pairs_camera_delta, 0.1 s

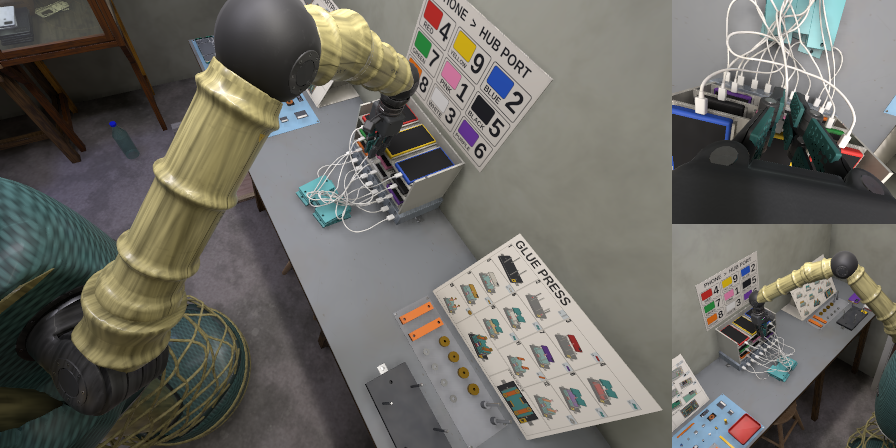R 113 -219 974, -16 50 85, -45 -81 39, 11. Base. Camera 943, 10 -48 -87

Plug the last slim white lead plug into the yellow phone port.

position x=-1 y=+0 z=+0 rotation rx=+0.4 ry=+0.6 rz=-0.3 grip=-11 | base forward=+0 left=+0 turn_left=+0.0
